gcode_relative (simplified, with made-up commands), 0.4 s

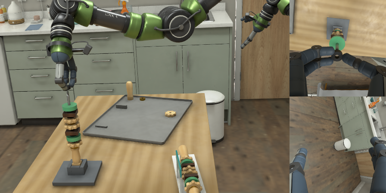R 496 -230 241, 83 -12 -54, 38 -58 72, 126, tips 0 -75 146, 12 74 147, -12 74 147. L 317 853 291, 0 0 -100, -70 71 0, 14, tips 0 16 129, 12 -14 130, -12 -15 131. Base. Camera -695 1393 675, 72 -59 -35, -65 -76 -6

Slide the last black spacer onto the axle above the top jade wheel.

T2 G91 G1 X-0.6 Y0.1 Z-23.2 A0.0 B0.0 C0.0 S10.1
